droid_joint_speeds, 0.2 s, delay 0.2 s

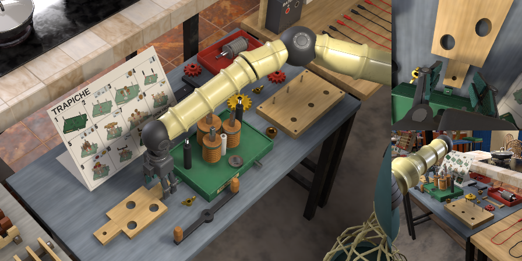R joints 102 -20 62 57 -62 -71 -12, 730 406 21, 0 1 -100, 99 -14 0, 72. Torso joints 581. Base. Camera 43 1128 1407, 40 -52 -75, -80 -60 0

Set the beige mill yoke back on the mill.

[-0.03, -0.01, -0.02, -0.02, 0.00, 0.02, -0.01, 0.36, 0.000, 0.000, 0.000, 0.00]
